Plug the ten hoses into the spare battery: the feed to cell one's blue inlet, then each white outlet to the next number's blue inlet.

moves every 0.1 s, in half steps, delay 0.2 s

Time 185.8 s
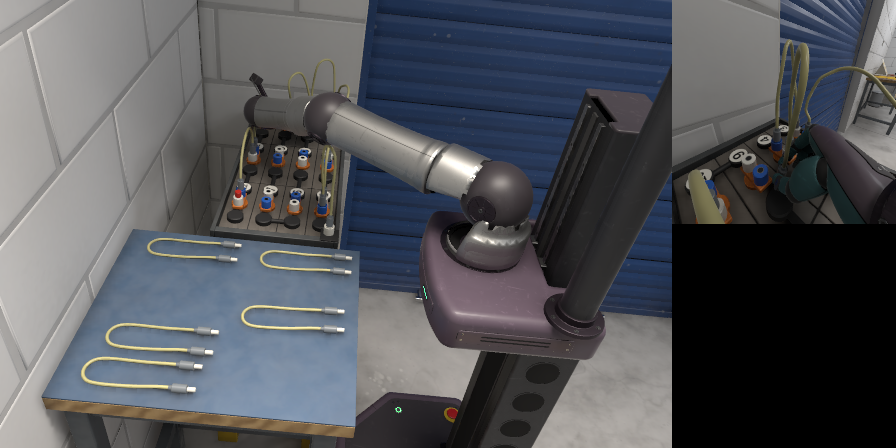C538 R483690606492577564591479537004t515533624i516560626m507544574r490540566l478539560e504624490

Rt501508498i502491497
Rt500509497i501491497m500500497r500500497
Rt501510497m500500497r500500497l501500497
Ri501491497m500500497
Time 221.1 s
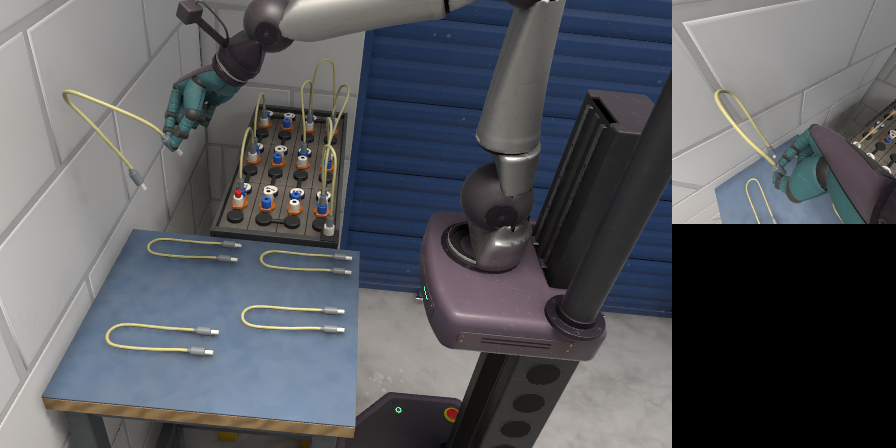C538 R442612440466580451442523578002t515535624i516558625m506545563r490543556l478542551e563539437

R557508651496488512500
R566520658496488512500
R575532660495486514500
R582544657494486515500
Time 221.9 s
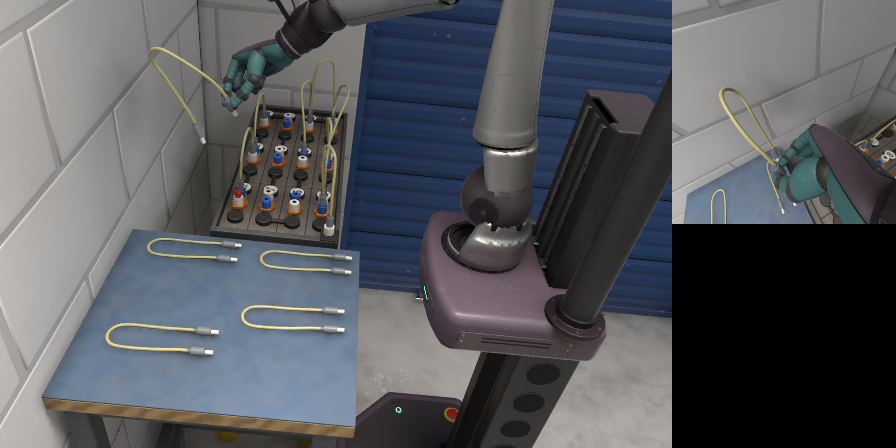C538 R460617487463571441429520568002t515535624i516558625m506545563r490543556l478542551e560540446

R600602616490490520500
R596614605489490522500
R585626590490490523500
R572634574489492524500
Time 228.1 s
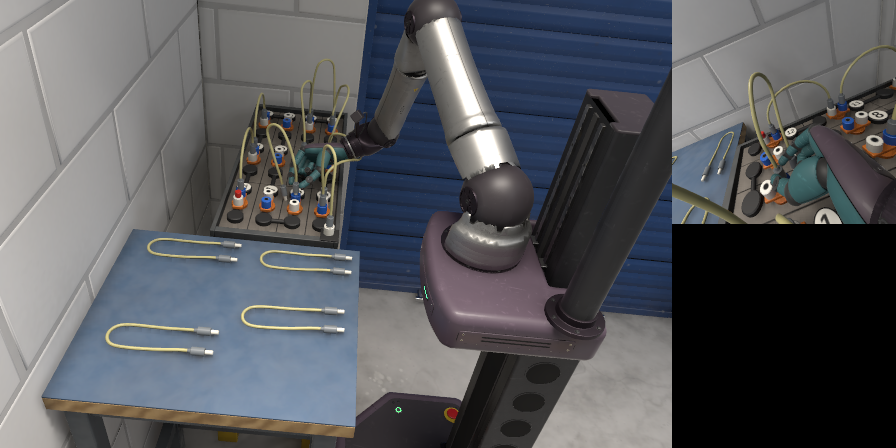C538 R489682522455556430416501554007t517531624i516561625m506545563r490543556l478542551e547579505

R501490496m500499504r500496505l501497505
Rt499499501m500499506r500498505l501498505
Rm500499505r500501503l500500503
R501498498m500500505r500501503l500500502
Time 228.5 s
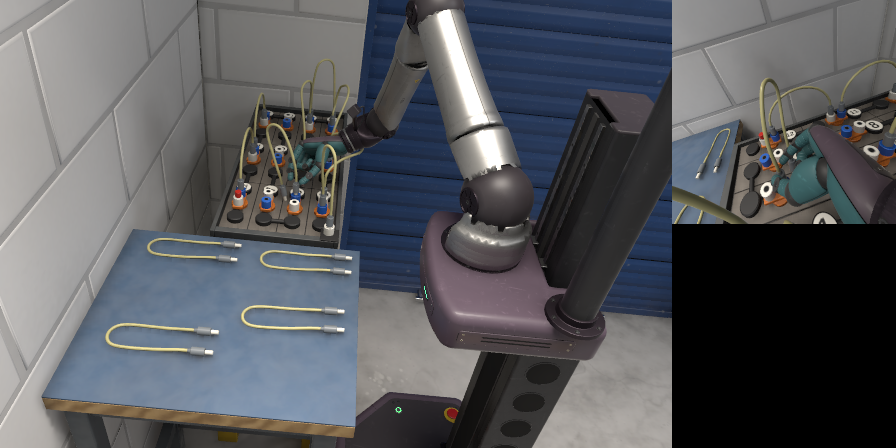C538 R489679521458563435416500554008t516531624i515564625m506544568r490540561l479540556e546573501

Rt499500500r500500502l500500502
Rt500506500i501495500m500500502r500499502
R501498498
R502496497t500506500i501495500
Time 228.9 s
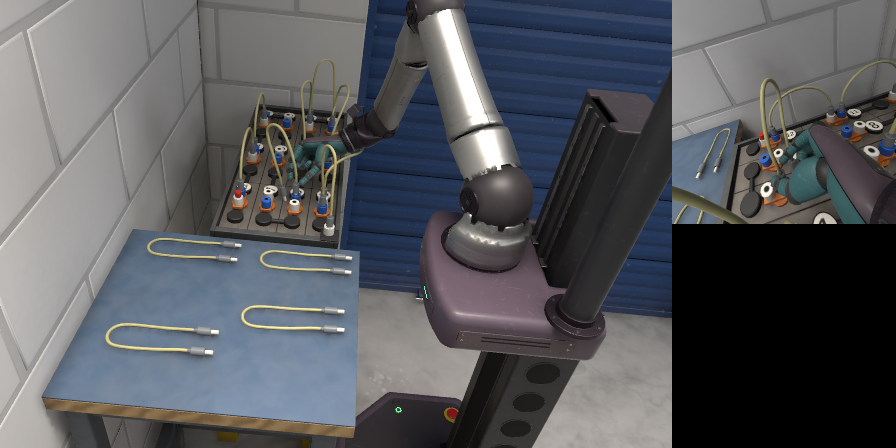C538 R489679521458563435416500554009t515530625i515564625m507544573r490541565l478539559e546573501

Rt499505500i500495500
Rt499505500i500495500
Rt500506500i501494500
Rt500501499i501494499
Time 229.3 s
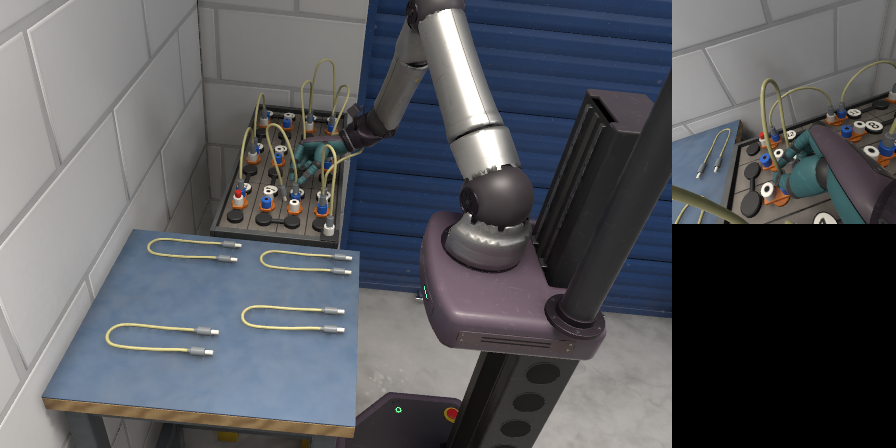C538 R489679521458563435416500554000t515537625i516557626m507543575r490540566l478539559e546572500

R501504496i501493499
R501510496t501511497i501492497m500500499
R502516494t501514497i502491497m500500497r500500497l501500498
R504522495i501492497
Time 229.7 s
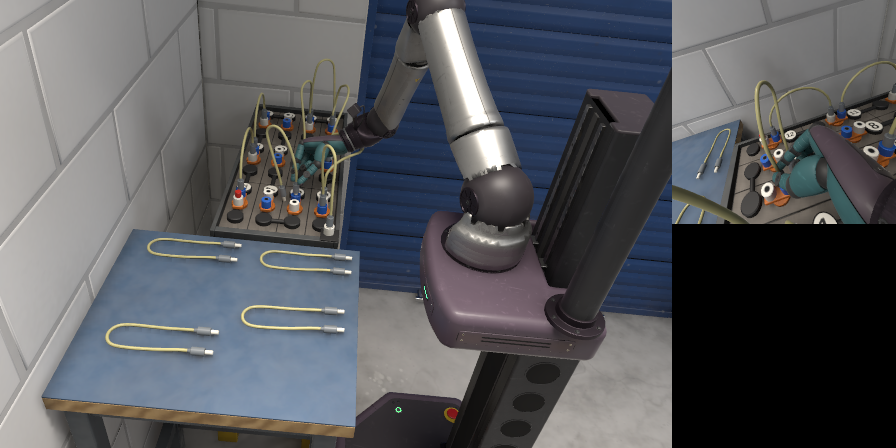C538 R489679521458563435416500554000t515535625i516553626m507543575r490540566l478540559e546572500

R504528495t500514496i501489496m500500497r500500497l501500497
R504534495t500514495i501487495m500500497r500500497
R502536494t500515495i502485495m500500497l500500498
R503536492t500516494i503484494m500500497r500500497l500500498
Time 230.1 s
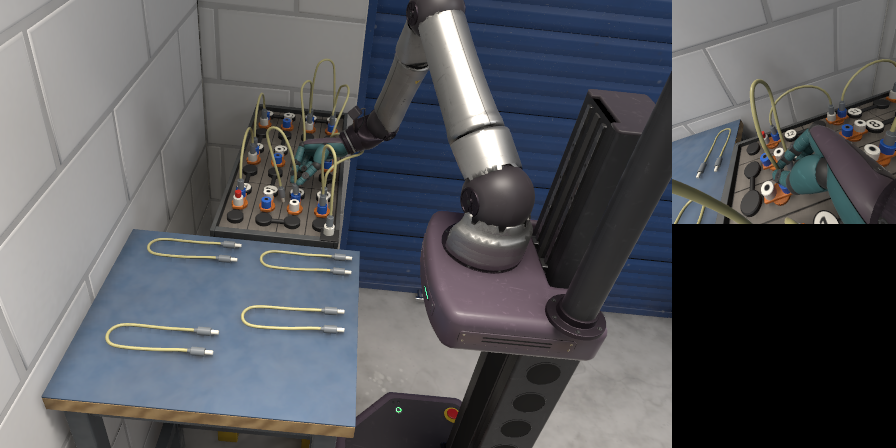C538 R489680521457563435416499554000t517539625i516556626m507543571r490540563l479540557e546573501

R502530494t500517494i503483494m500500497r500501498l500500498
R500528493501500496500t499519493i502482493r500501498l500501498
R500518493t499520493i502481492m500501498
R499508494
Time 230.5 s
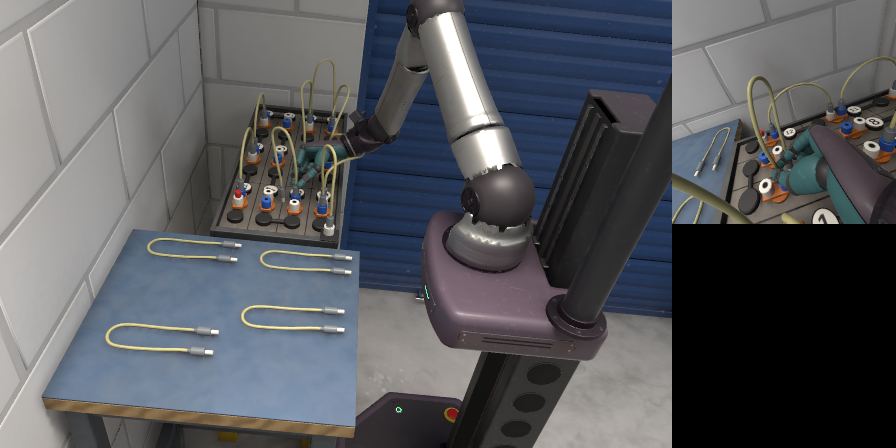C538 R490682521457562435416498554000t518538625i517556626m507543567r490541560l479540554e546575503

R498502496t500522491i504479491m500501498r500501498l500501499
R495494496t499523491i503477490l500501498
hold
Ri504476490m500500498r499501499
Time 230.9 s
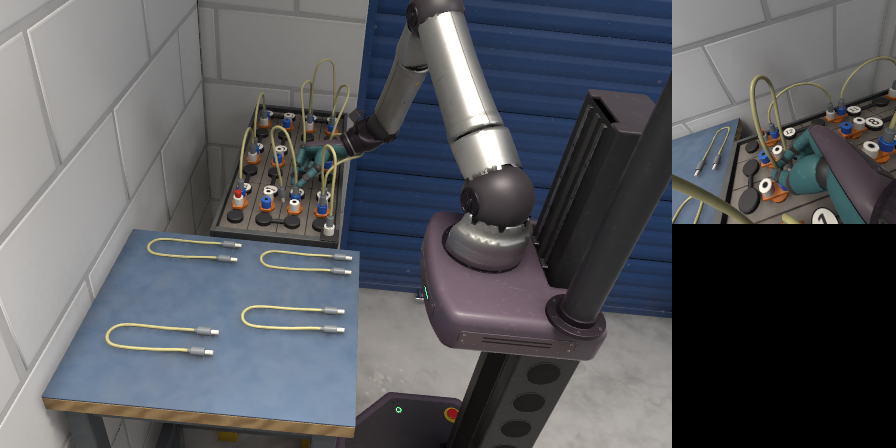C538 R490681521457563435416499554000t518539625i517556626m507545565r490541558l478541553e546575502

Rr499501499
hold
Rl500500499
hold
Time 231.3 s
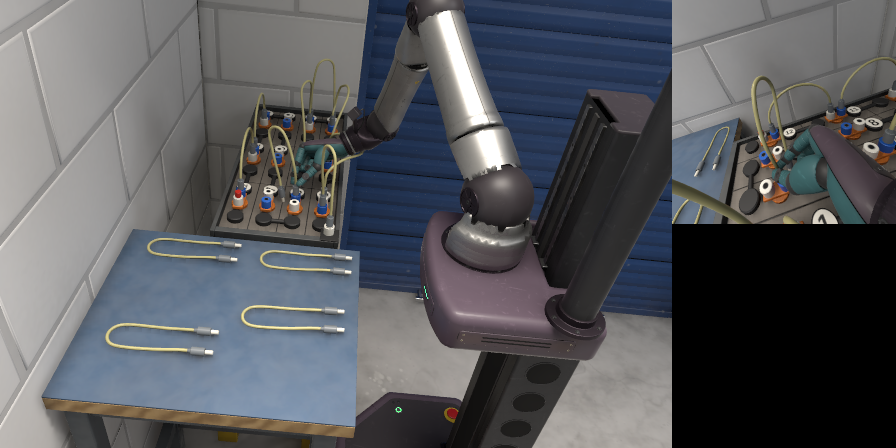C538 R489681521458563435416500554000t518539625i517556627m507545563r490543557l478542552e546574501

R500498497i503477490
R501492506501496498500t499516493i502484493m500500502r500499502l500499501
R504486515504494495500t498501498i500498498m500498507r501497504l501498506
R502484527509490492500t497491499i498508499m500499507r500498508l501498505
R498482536514486488500t497490499i498509499r500499507l501499507
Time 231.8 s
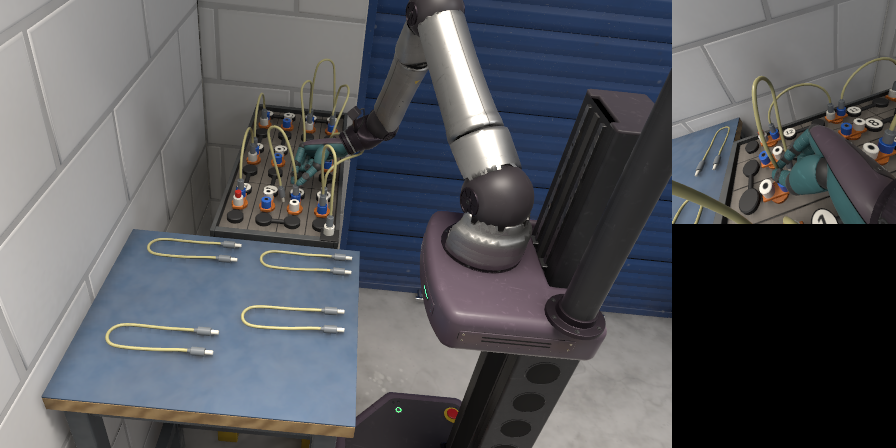C538 R489681521458563435416500554000t518539625i517556626m507545563r490542557l478541551e546573501

R491488541522480481500t498490500i498510500m500500502
R480496540527476478500t499496500i499504500m500500502r500500502l500500502
R473504532529472475500i500501500m500500502r500500501l500500501
R469512521531470473500t500501500m500500502
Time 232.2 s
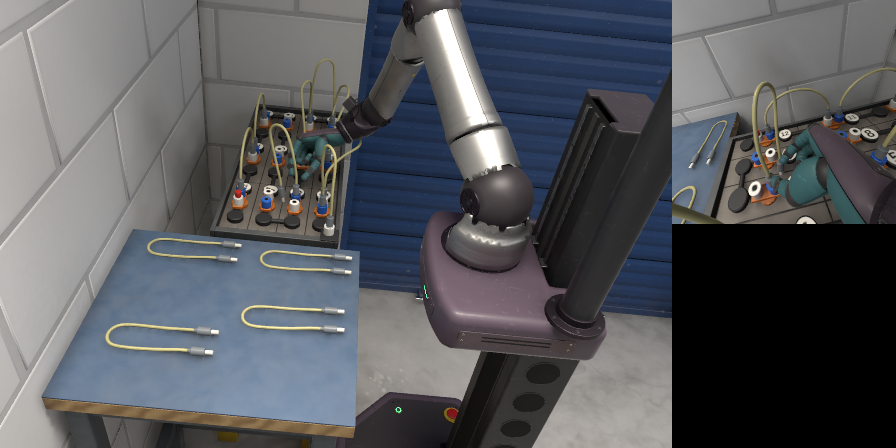C538 R489679527468571437412503547011t515528624i515565625m507543570r490540565l479539559e544572500

R470518513529472475500m499500502
R472518504526476479500m499500502
R477518497522480481500
R478516493519482484500
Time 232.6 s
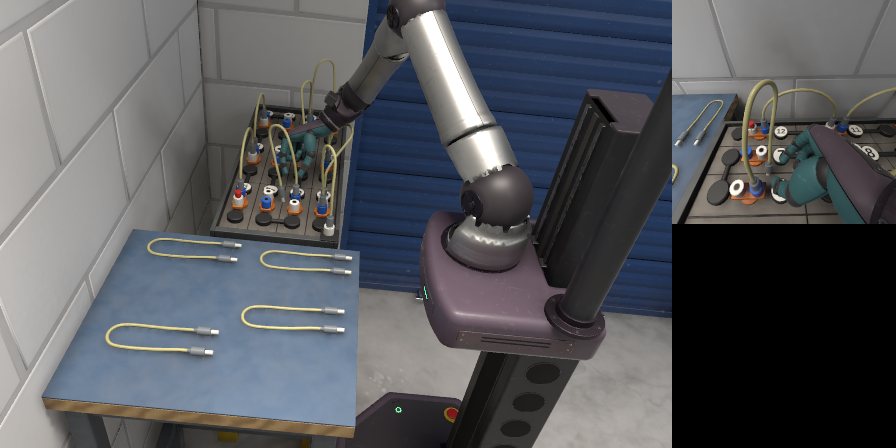C538 R485681531488583445406509534011t515529624i515565625m506543573r490540566l478539560e537573496

R478518489515484486500
R481518486514486488500
R483522480514488488500
R483522472514488488500
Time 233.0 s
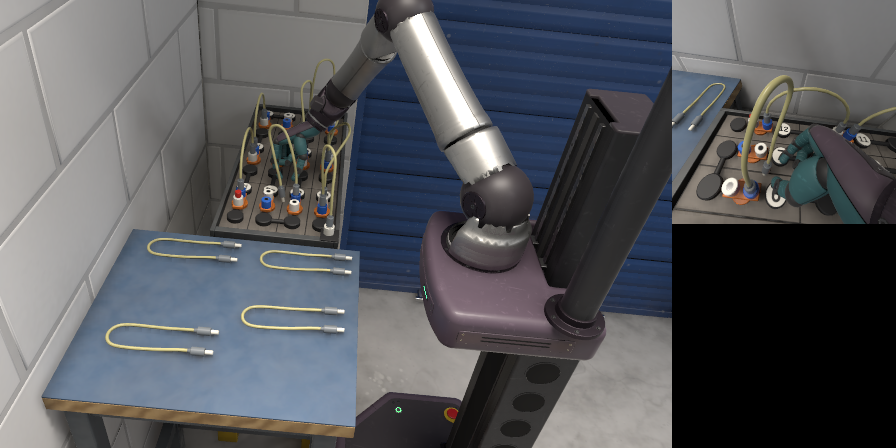C538 R482684531499588452405513527011t515529624i515565625m506543574r490540566l478539560e532573493

R489522469512490491500
R493520470508492493500
R498514479
R501508486502496497500
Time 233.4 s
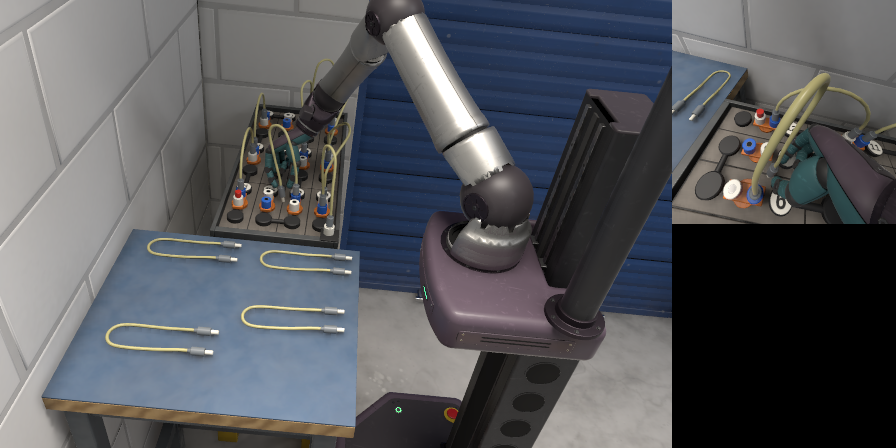C538 R480688527508591459404518522011t515529624i515565625m506543574r490540566l478539560e528574490

R500502493
hold
hold
hold
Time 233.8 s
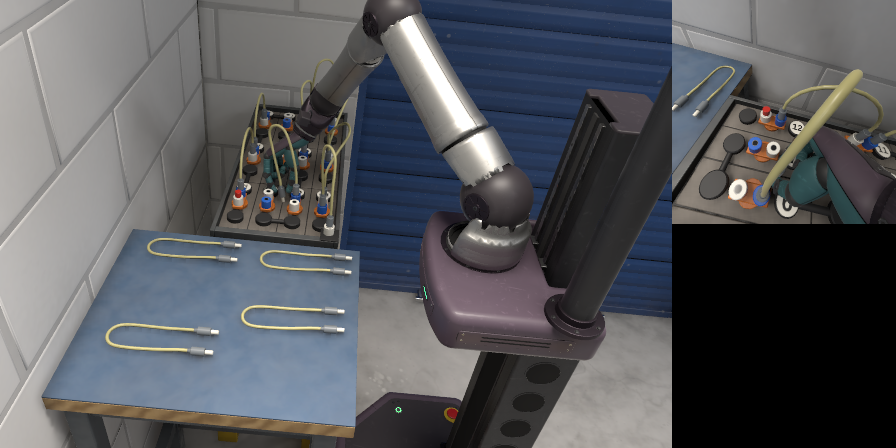C538 R480690525510591461404519520011t515529624i515565625m506543574r490540566l478539560e526573489

R502498501494498501500t500504500i500496500
R500500503492498501500
R500500503490498500500t500504500i500496500
Rt500504500i500496500
Rt500504500i500496500
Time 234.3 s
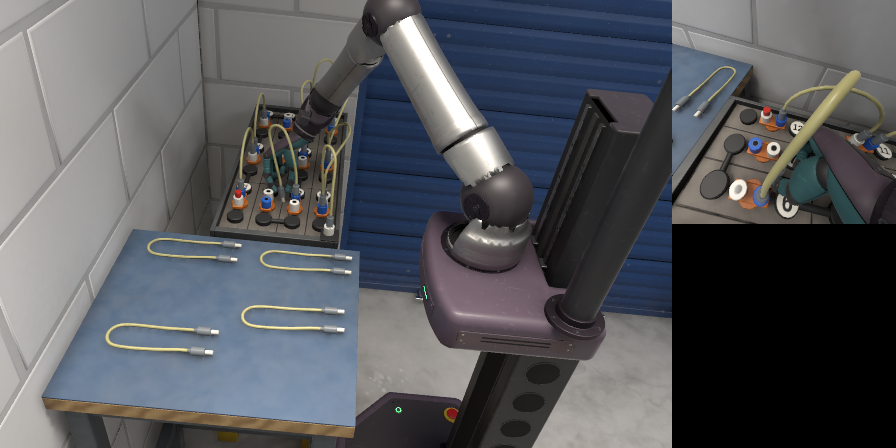C538 R480690525510591459404519519007t515531624i515563625m506543574r490540566l478539560e526574490

Rt500499500i500499500
Rt501505498i501494498l501500499
Rt501511496i502489496m500500497r500500497l501500497
Rt502516495i503486495
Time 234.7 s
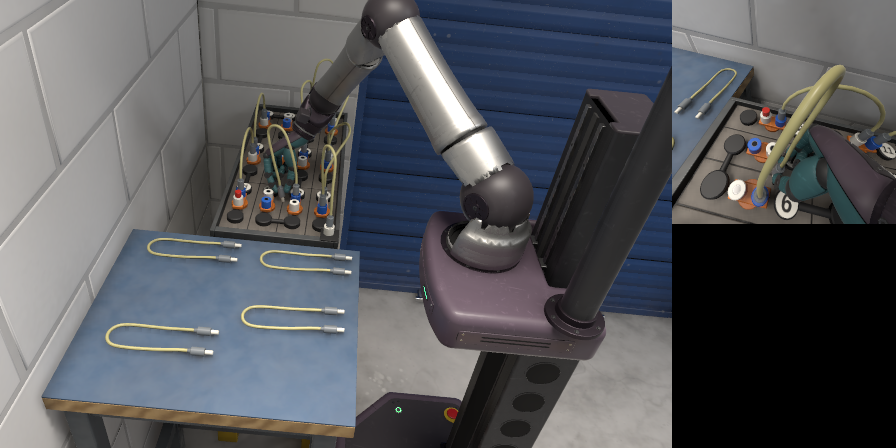C538 R479690526511589457404520518004t515533625i515560626m506543574r490540566l478539560e526575491

Rm500500497r500500497l501500497
Ri502486495m500500497r500500497l501500498
Rm500500497l501500498
Rt502516495i502484494m500500497r500500497l500500498
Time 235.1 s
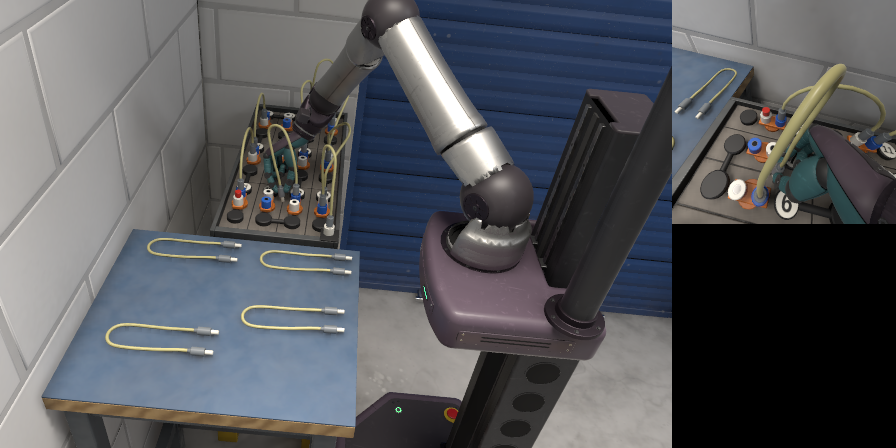C538 R479690526511589457404520518002t515535624i517559625m506543571r490540563l479539557e526576491

R500486500499498502500t502517494i502483494m500500497l500500498
R499472504497494500500i502483493m500500497r500501497l500500498
R501456516497490500500t502518494m500500497l500501498
R504446528497486500500i503483493m500500497r500501498e500498500
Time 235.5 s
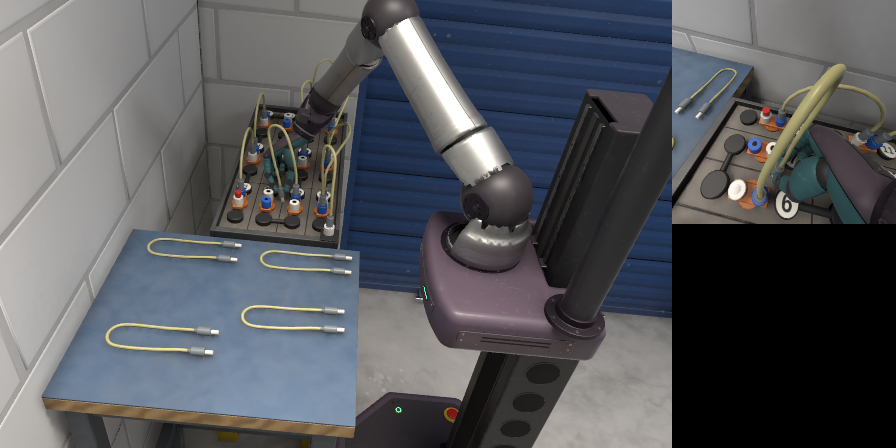C538 R479690526511589457404520518002t515535624i517559625m506544568r490540560l479539554e526576491

R507442538499484502500r500501498l500501499
R508442546498482503500t502518493m500501498l500501499
R510446553501480506500
R514450558502476507500r499501499l500501499
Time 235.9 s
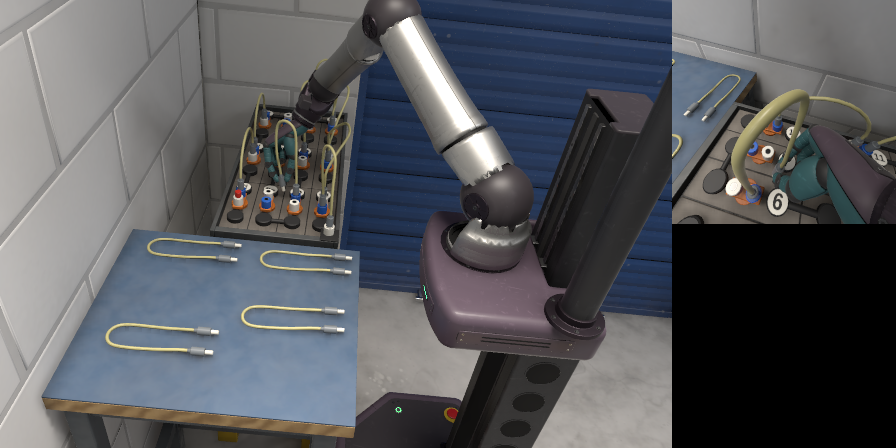C538 R479683529513589456403520512002t515535624i516558625m506544564r490541557l479540552e526575491

R519456564505472506500
R521462568508468509500
R525474577510464510500
R528484579512460514500
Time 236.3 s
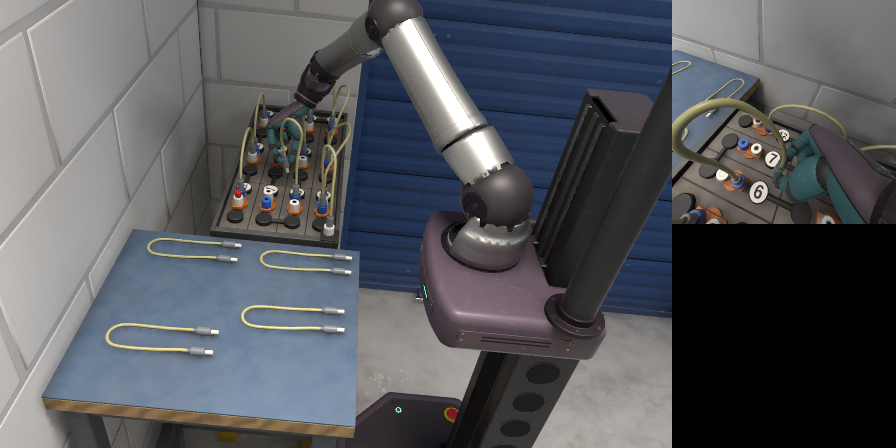C538 R481676536515589458402517502002t515535624i516559625m506545563r490542556l478541551e528577494

R529498577510458517500
R530508570508458519500
R529518562507460518500
R527524551505464516500
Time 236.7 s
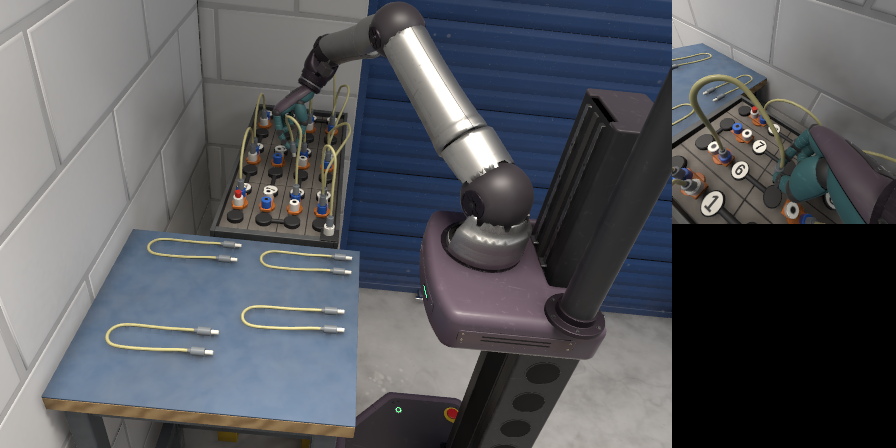C538 R484672548517592465402512484002t515535624i516559625m506545563r490542556l478542551e531585502

R523526540504468515500
R518524529502474511500
R514518518501482508500
R512514511501488506500
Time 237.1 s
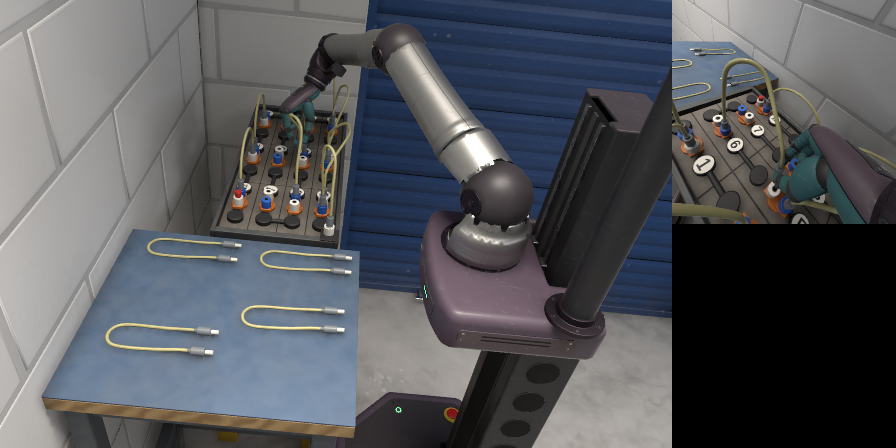C538 R488676559515595473407504462002t515535624i516559625m506545563r490542556l478542551e535597510

hold
hold
hold
hold
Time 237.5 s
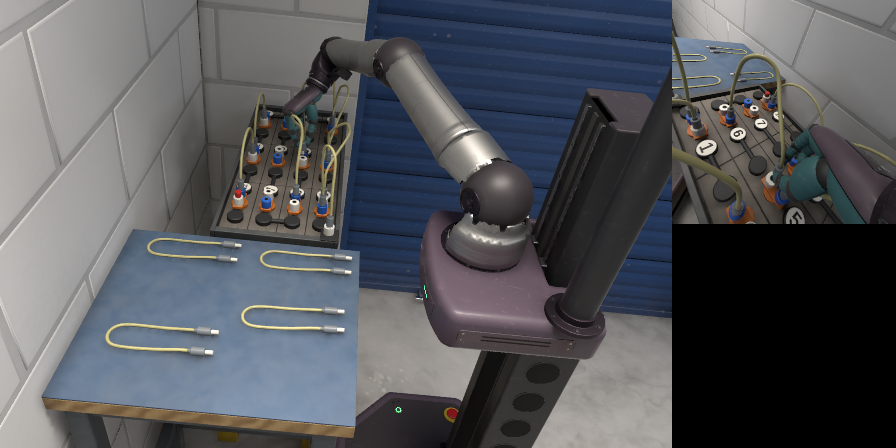C538 R490678562514596474411501455002t515535624i516559625m506545563r490542556l478542551e536603513

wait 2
R504500495501498506500
R508504493500498513500
R509506492501498516500
R509508492501498516500t501516494r500501500
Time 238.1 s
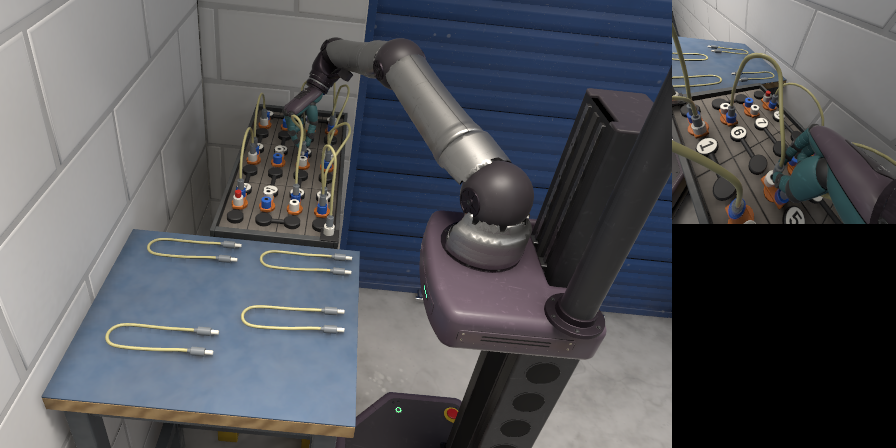C538 R490679562513596475411499454002t515535624i516559625m506545563r490542556l478542551e536603513

R508510493502500511500
R505510496
R500508503
R498506506
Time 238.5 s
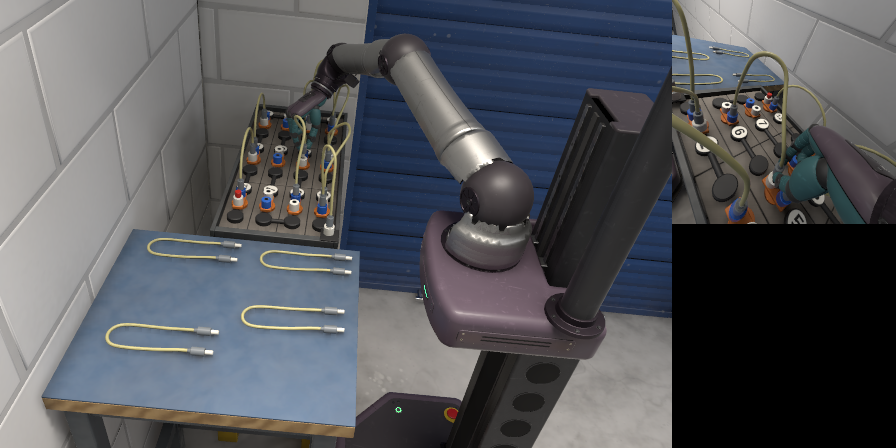C538 R491680561506597475412493453002t515535624i516559625m506545563r490543556l478542551e538601513

hold
hold
R500500500
hold
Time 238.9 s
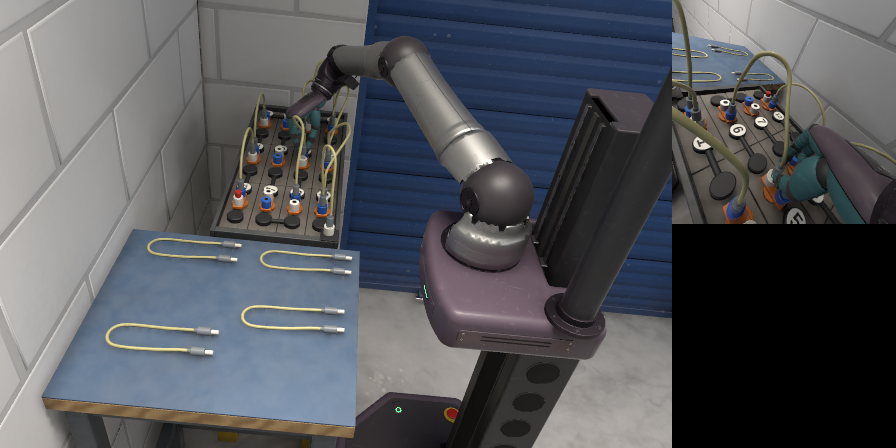C538 R490681562505597475412493453002t515535624i516559625m506545563r490543556l478542551e539602513

hold
hold
hold
hold
